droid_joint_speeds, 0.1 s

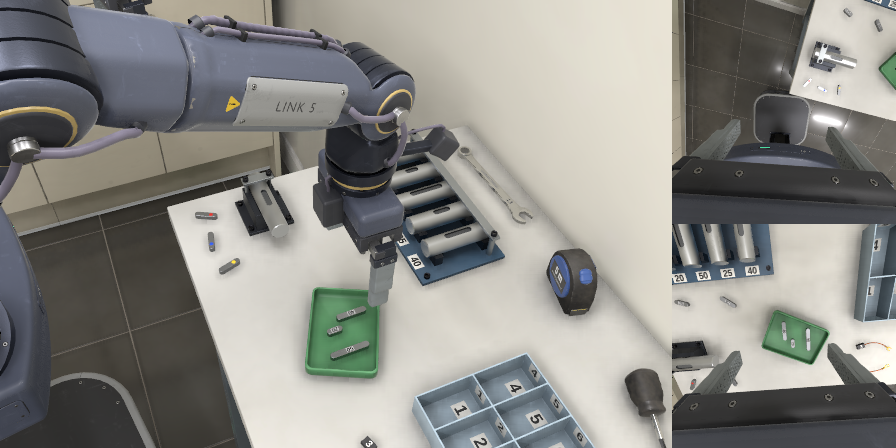R joints 16 29 12 90 -29 63 17, 493 -312 120, 0 0 -100, -17 -99 0, 110. L joints -41 23 0 92 -15 78 45, 377 7 256, 0 0 -100, 0 -100 0, 110. Torso joints 522. Camera 199 -710 699, 38 57 -73, 84 -54 2

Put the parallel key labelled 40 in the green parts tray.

done
